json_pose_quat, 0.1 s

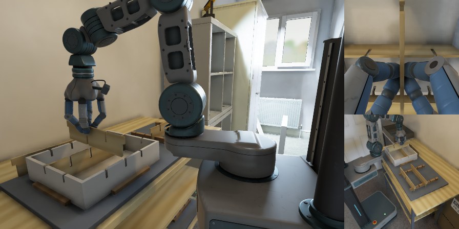R 544 -12 1009, 6 -1 -100, 88 48 4, 6, tips 0 -12 156, 13 0 157, 0 13 156, -12 0 157. Base. Camera 128 502 1189, 24 -94 -23, -97 -25 -1
{"arm": {"position": [0.544, -0.012, 1.009], "rotation": [0.027, 0.512, 0.858, 0.010], "gripper": 0.006, "thumb": [0.000, -0.012, 0.156], "index": [0.013, 0.000, 0.157], "middle": [0.000, 0.013, 0.156], "ring": [-0.012, 0.000, 0.157]}, "base": [0.000, 0.000, 0.000]}

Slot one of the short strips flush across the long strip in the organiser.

{"arm": {"position": [0.543, -0.012, 0.999], "rotation": [0.026, 0.512, 0.858, 0.012], "gripper": 0.000, "thumb": [0.000, 0.010, 0.141], "index": [-0.022, 0.000, 0.130], "middle": [0.000, -0.021, 0.130], "ring": [0.023, 0.000, 0.129]}}
